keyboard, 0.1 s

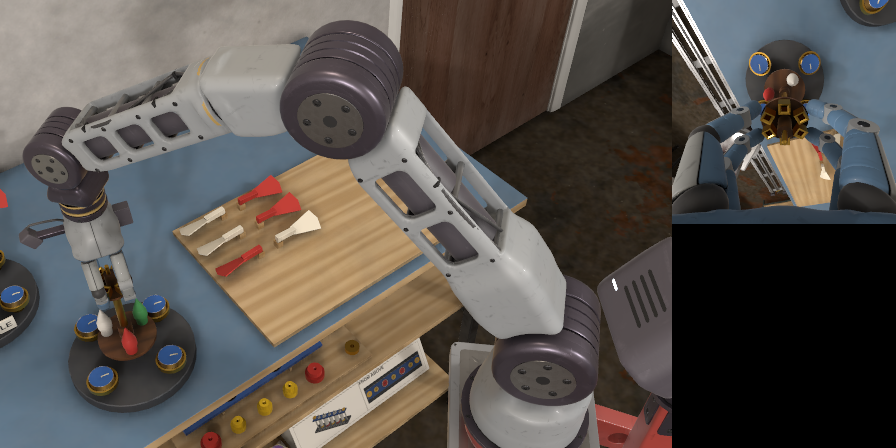R -320 907 745, 2 100 0, -39 1 92, 49, tips 19 -32 146, 18 33 146, -18 33 146, -18 -32 146. Camera 1906, 0 73 69, 100 0 0

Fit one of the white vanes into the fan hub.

> z5 index 0 -2 0 middle 0 -1 0
